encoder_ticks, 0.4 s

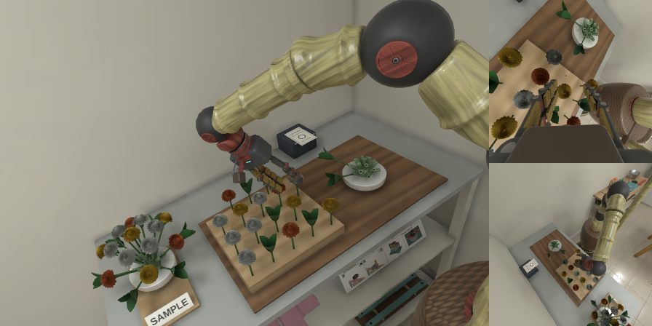R joints -46 20 19 80 -23 84 87, 479 311 195, 3 -53 -85, -56 -71 43, 58. Torso joints 116. Base. Camera -161 455 761, 81 -5 -59, -21 -96 -20
1524,2277,2267,2963,1787,3000,3040,58,116,0,0,2048

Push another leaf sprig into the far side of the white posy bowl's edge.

1453,2263,2284,2974,1770,3007,3307,58,116,0,0,2048
